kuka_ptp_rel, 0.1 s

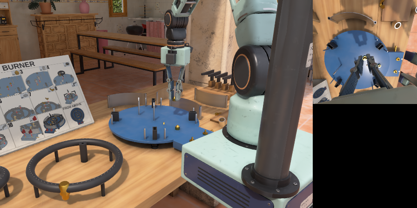R joints 29 30 11 104 -8 47 -128, 483 -165 134, 0 0 -100, -91 -41 0, 14. Torso joints 379. Base. Camera -263 520 462, 73 -59 -34, -62 -78 0

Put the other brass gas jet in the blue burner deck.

PTP_REL {A1 0.97, A2 -0.47, A3 2.75, A4 1.57, A5 -2.05, A6 -0.65, A7 -8.35}
GRIP(0.0)
